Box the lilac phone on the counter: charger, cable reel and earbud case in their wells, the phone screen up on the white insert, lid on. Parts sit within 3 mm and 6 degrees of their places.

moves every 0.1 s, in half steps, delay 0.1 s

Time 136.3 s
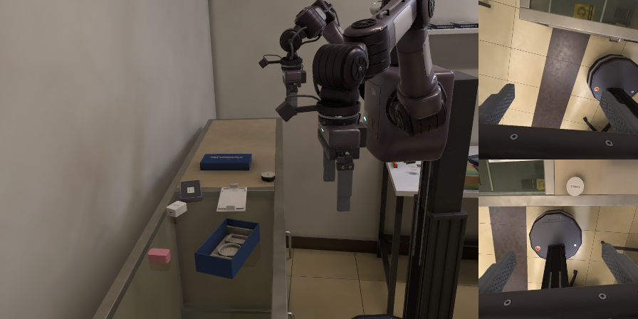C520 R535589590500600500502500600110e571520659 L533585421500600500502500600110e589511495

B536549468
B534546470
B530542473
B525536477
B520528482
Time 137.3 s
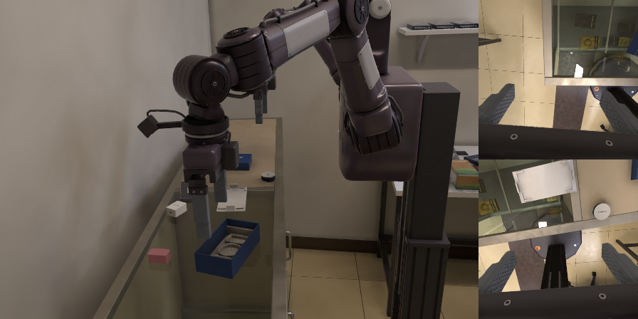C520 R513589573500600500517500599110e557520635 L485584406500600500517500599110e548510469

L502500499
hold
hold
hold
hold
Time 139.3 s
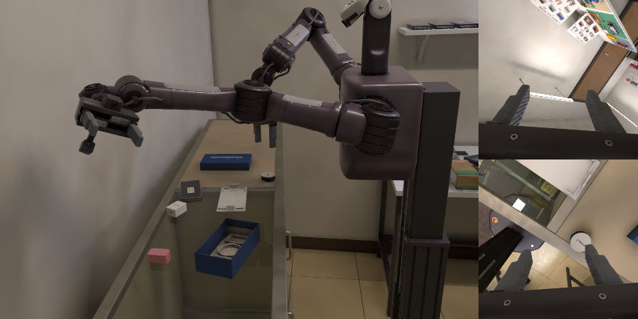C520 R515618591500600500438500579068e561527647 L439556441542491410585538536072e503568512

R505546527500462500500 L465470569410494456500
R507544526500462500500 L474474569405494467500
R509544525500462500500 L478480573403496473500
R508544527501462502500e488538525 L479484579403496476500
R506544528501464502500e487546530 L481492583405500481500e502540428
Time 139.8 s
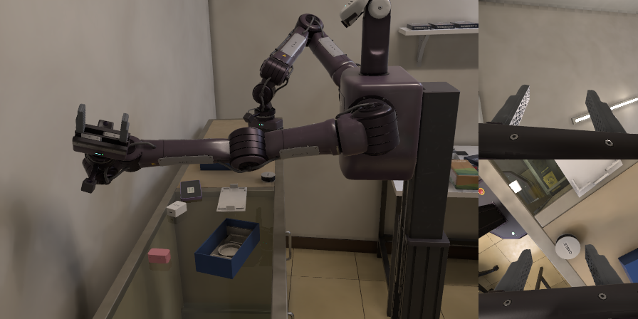C520 R516631598500600500414500551068e560534653 L428551463530415455595529509072e501591498

R506544528500464500500e488540525 L484502588409506483500e506540440
R505544527500464500500e490542524 L487510598412512484500e511540444
R507542526500466500500e492540523 L491518601414516485500e511530441
R506532519500472500500 L495530600419522485500e509516445
R505520513501482502500 L500536596423528485500e503494455
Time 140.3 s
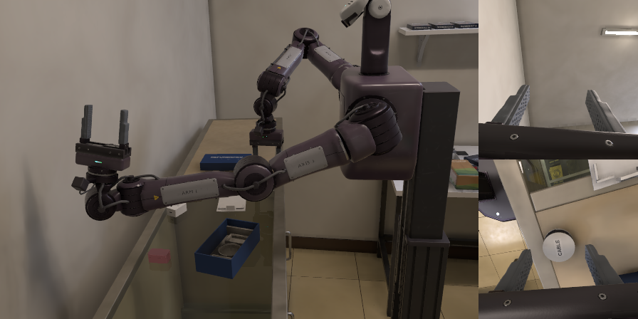C520 R517643605500600500402500521068e559544660 L423557490515405529597509478072e505602483

R504510507501490502500 L504542587426530481500e501488461
L505544577431530478500e502486462
L508544569435528476500e505482459
L509546563437526473500e503480460
L510548556437522468500e502476458
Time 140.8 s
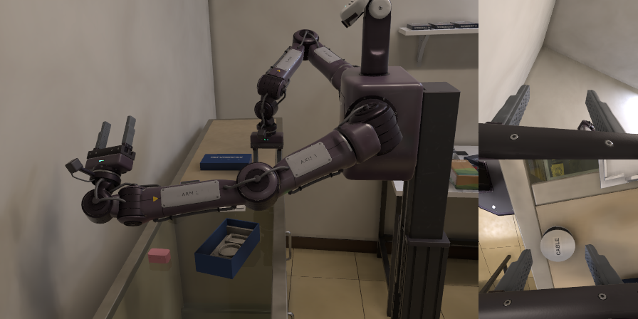C520 R517644606500600500401500517068e559544660 L422571511513436576584466457072e506601471

L507550551438518465500
L507552546438512465500
L507552542436508466500
L506556540432504467500
L506556540430500467500
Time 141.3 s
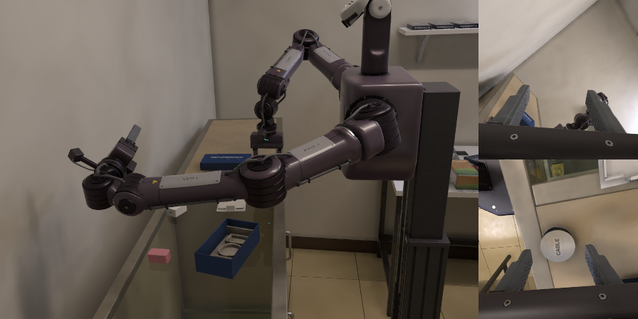C520 R517644606500600500401500517068e559544660 L423587524510487599560422484072e508588458

L509560541426494472500
L510562540422492478500
L514566538418490483500
L517568541416488489500e492394568
L521568539416488491500e488410595
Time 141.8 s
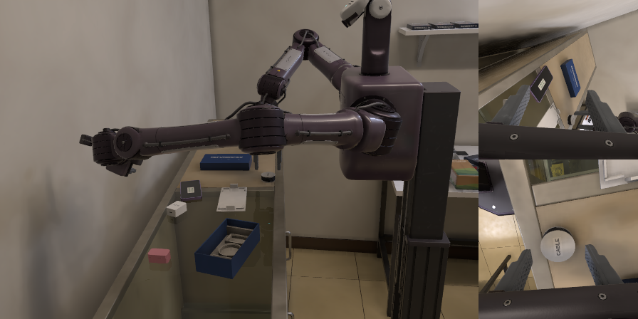C520 R517644606500600500401500517068e559544660 L425605535505554584542423548072e508559462

L528570539416486491500e486432617
L535574540418482492500e486460628
L545578541423478492500e486490637
L549574540435480494500e491512626
L548564533451486497500e495526603
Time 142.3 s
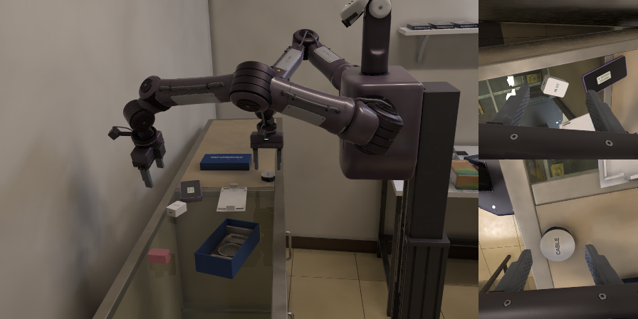C520 R517645607500600500401500517068e559544660 L434625546501596527525474593072e505548493

L541552525465490499500e497532582
L535540518475492500500e499526562
L528530510482494501500
L522522506488498500500
L516516505493498499500
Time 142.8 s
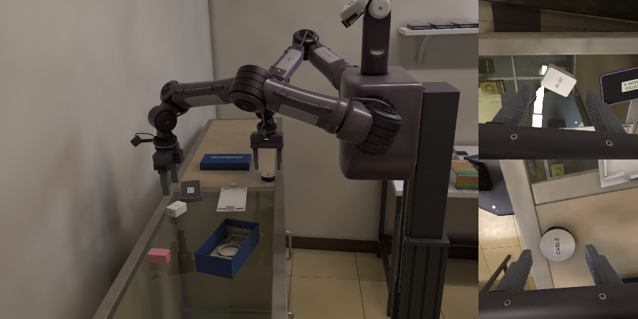C520 R517644606500600500401500517068e559544660 L442635551500600504518496598072e505553506

L514512504493498499500
L510506501496500500500
L506502499
R503498496
hold
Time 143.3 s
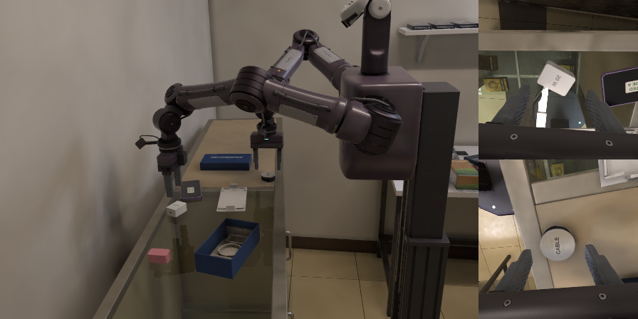C520 R517644607500600500401500517068e559544660 L443637552500600500517500598072e506554509

hold
hold
L505500497
R503498496 L508498493
hold
hold
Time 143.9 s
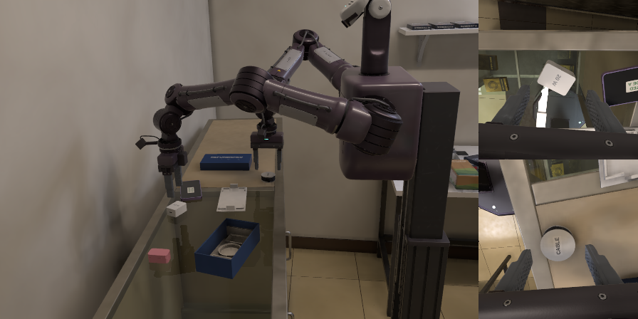C520 R517644606500600500401500517068e559544660 L443637552500600500517500598072e506553508

hold
hold
L504504498500514500500
L503508496500528500500
L503512496500540500500
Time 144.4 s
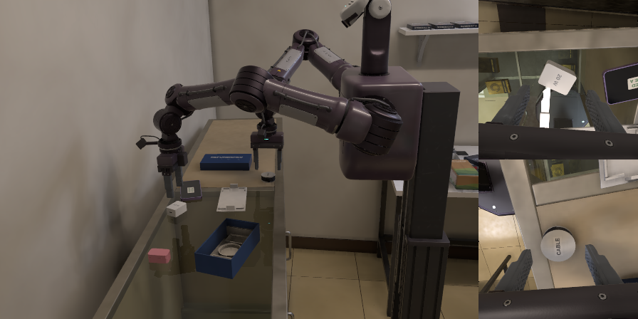C520 R517644606500600500401500517068e559544660 L443638551500600500528500596072e506553508

L502516495500548500500
L502534495500542500500
L503548496501528502500e490532503
L504546498501514502500e489540504
L503532496500502500478e492536507
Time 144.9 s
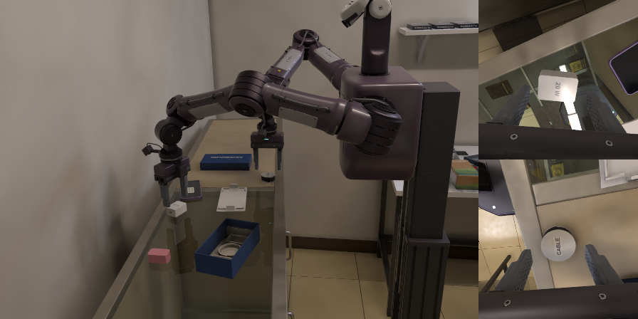C520 R517644606500600500401500517068e559544660 L443648551500600500556500583072e504558508

R504498498 L504518495e495528507
L504508495e498516505
hold
hold
hold
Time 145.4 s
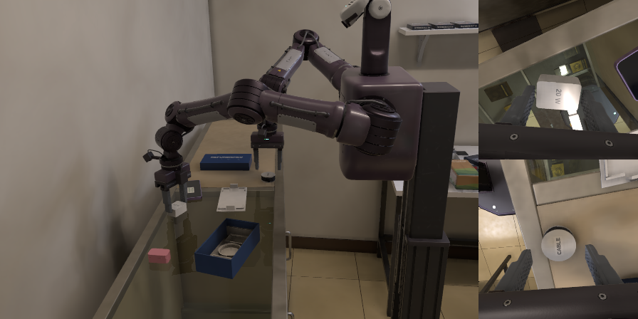C520 R518644606500600500401500517068e559544660 L443650551500600500556500583053e503561507

hold
hold
L504498498500500500495
hold
hold
hold
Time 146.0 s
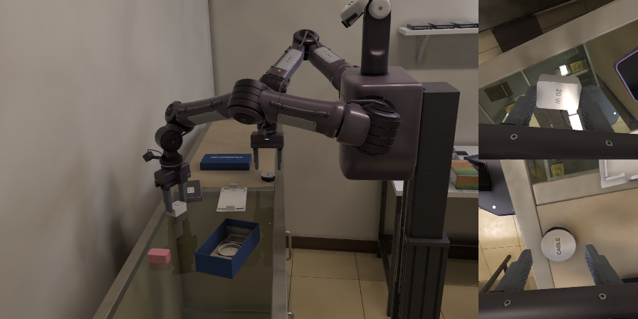C520 R517644606500600500401500517068e559544660 L443650551500600500556500583053e503561508

L504484495
L505466493500502500500
L513444482500508500500
L521428463500518500500
L533436432500532500500
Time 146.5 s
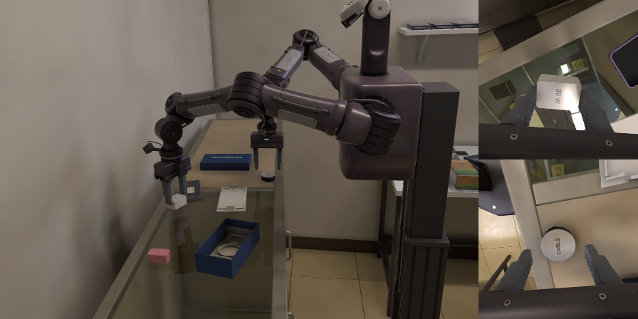C520 R517644606500600500401500517068e559544660 L445639548500600500561500579053e505553502

L547458406500546500500
L552480394502554499500e523452392
L553492392501556497500e529466398
L554498391499556498500e530488395
L555500393500556500500
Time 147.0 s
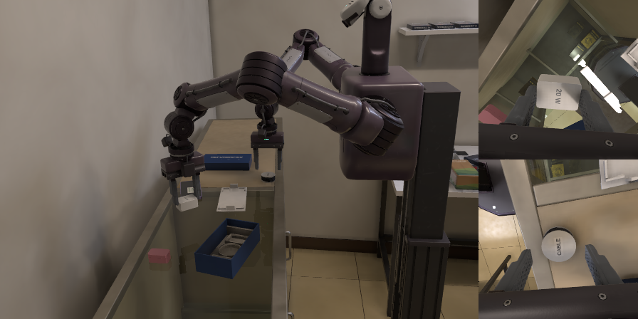C520 R518644606500600500401500517068e559544660 L458633520500600500592500540053e512542470

L554500393500556500500
L554498393499556498500e546510409
L554498393497556499500
L554500393498556501500
L550498400500552500500
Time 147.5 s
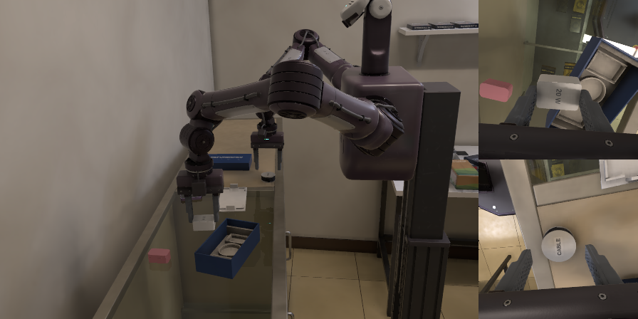C520 R517644606500600500401500517068e559544660 L472634490499600500599501487053e528544443

L545498412499546498500
L532498437497534499500
L519498464497520499500
L510498485499510498500
L504498498500504500500
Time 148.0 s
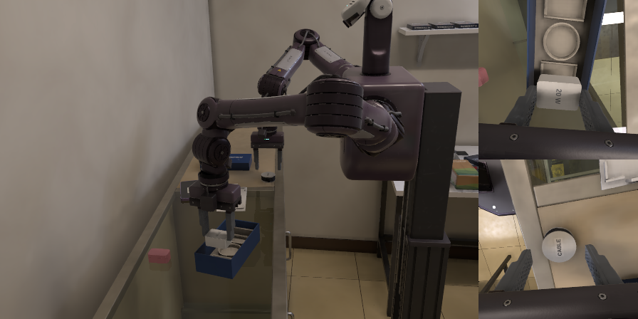C520 R517644606500600500401500517068e559544660 L480634475500600500592500460053e538548432

hold
hold
hold
hold
hold
L502496504
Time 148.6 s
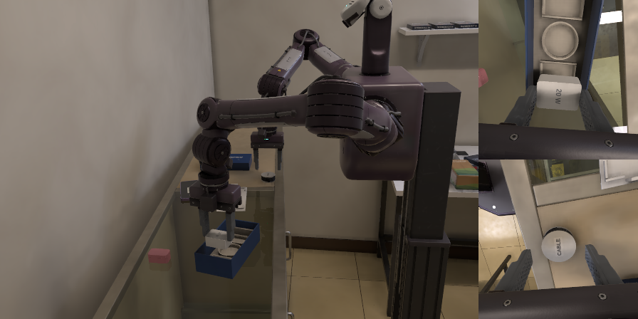C520 R517644606500600500401500517068e559544660 L480634475500600500592500460053e538548432

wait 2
L503498501
hold
L503504501
L503516501
L503534501500498500500
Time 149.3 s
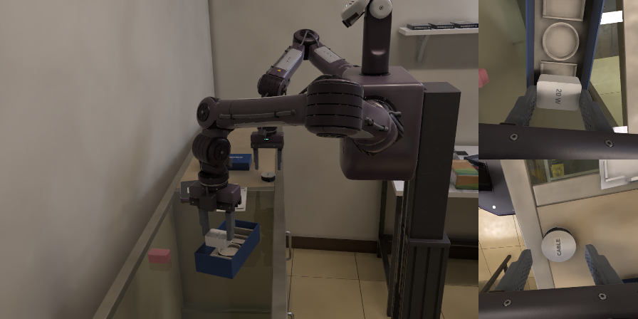C520 R517644606500600500401500517068e559544660 L480634475500600500592500460053e538549432

L500548500e482524501
R502506499 L500550500e482536496
R502520499e484526504 L503542501e486532496
R502528499499502498500e483536507 L503530501e488520500
R503526501 L503520501e492512502
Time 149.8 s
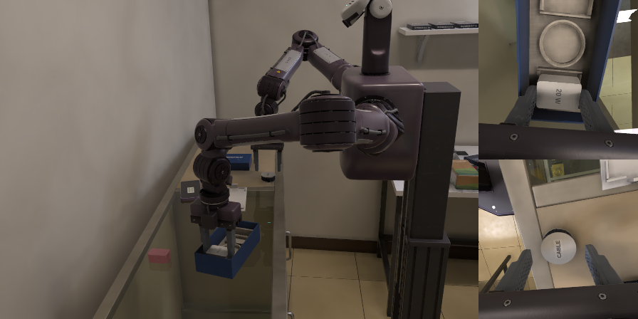C520 R517647605500600500402500517068e557548661 L479647475500600500592500461053e535556431

R503520501500500500478 L503512501498500501510e494508501
R503510501 L503504501498500501504
R503504501 L504500500500500500500
hold
hold
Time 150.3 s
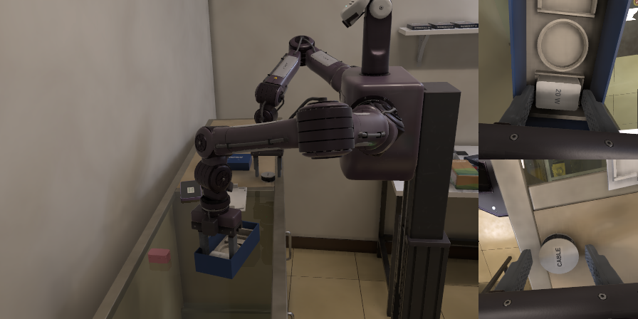C520 R518651605501600500402501518055e556550661 L479649475500600500592500461062e534558431

L503500501
hold
R503500501500500500495
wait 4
R504500503
hold
hold
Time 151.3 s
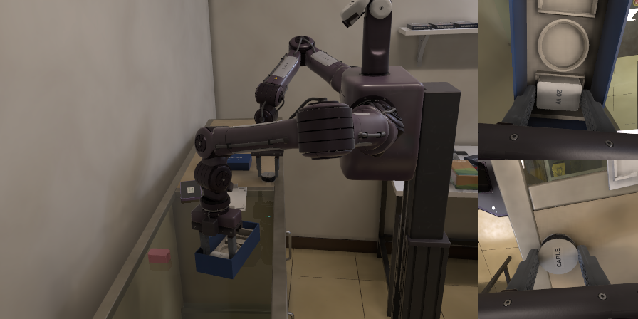C520 R518651606500600500402500518049e556550661 L479649475500600500592500461057e534558431

hold
R504484503 L503484501
R502464499 L501466502
R496438484499502503500 L498442505
R489424467501504502500 L492428514500498500513
R477434442500508500500e468458454 L472438533
